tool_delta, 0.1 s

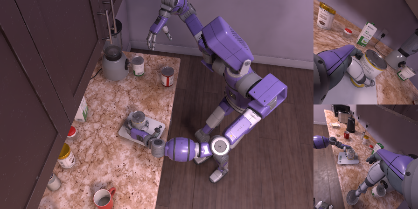R 25 1025 1142, 19 96 -20, -82 4 -57, 96, tips 15 -12 123, 21 106 124, 4 106 125, -13 107 122. L -99 1303 831, 0 39 92, 100 0 0, 75, tips 16 -1 124, 21 -90 125, 4 -92 126, -13 -91 122. Camera 1377, 0 81 59, 100 0 0

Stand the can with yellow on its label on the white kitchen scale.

R475510518501520503500 L501500485500500500520t499511500i500488500m500487500r500487500
